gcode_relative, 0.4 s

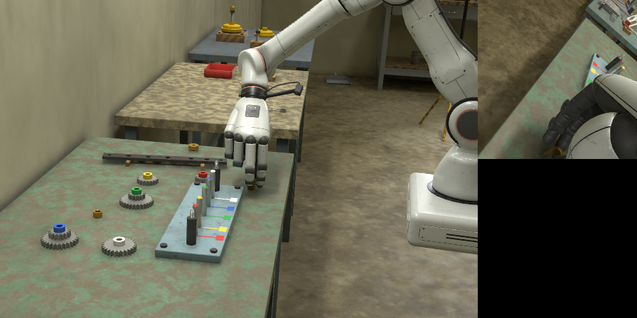R 561 15 34, 1 0 -100, -13 99 0, 13, tips 22 49 177, 34 81 178, 9 84 179, -14 57 93, -30 56 85. Base. Camera 272 1616 628, 19 -93 -32, -97 -22 5

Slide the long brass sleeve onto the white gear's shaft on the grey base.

G91 G1 X2.0 Y3.8 Z21.6 A0.5 B0.2 C-2.5 S0.0
M100 (thumb) 0.3 11.4 -2.4
M100 (index) -1.0 -5.7 -2.2
M100 (middle) -0.7 -5.7 -2.7
M100 (ring) 0.2 0.0 -5.8
M100 (little) 1.0 1.0 -5.9
